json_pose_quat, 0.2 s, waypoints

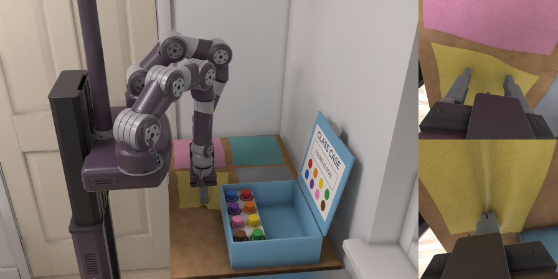R 257 41 13, 0 0 -100, 100 0 0, 2. L 268 213 26, 0 0 -100, 100 0 0, 66. Base. Camera 162 -1272 1009, 8 87 -49, 100 -10 -1
{"right": {"position": [0.257, 0.041, 0.013], "rotation": [0.000, 0.709, 0.706, -0.002], "gripper": 0.002}, "left": {"position": [0.268, 0.213, 0.026], "rotation": [0.002, 0.707, 0.707, 0.001], "gripper": 0.066}, "base": [0.000, 0.000, 0.000]}

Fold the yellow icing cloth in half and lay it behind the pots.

{"right": {"position": [0.257, 0.042, 0.012], "rotation": [0.002, 0.707, 0.707, -0.001], "gripper": 0.000}, "left": {"position": [0.268, 0.213, 0.018], "rotation": [0.001, 0.706, 0.708, 0.001]}, "base": [0.001, 0.000, 0.000]}
